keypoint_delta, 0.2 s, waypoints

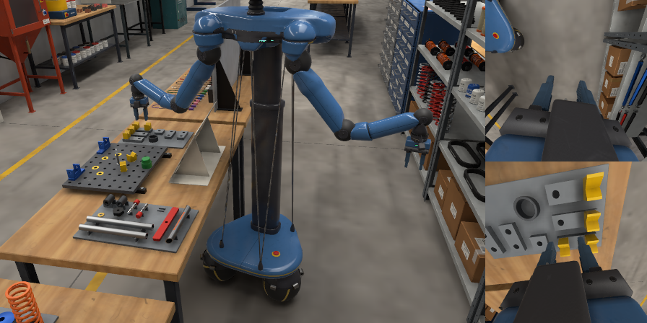R -598 912 2204, 0 100 -1, -99 0 14, 45. L 726 881 1552, 1 100 0, 91 -1 -42, 47. Base. Camera 1028, -1 48 88, 100 2 0

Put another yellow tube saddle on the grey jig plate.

R515513533499501499499500503 L500500500 B500500500
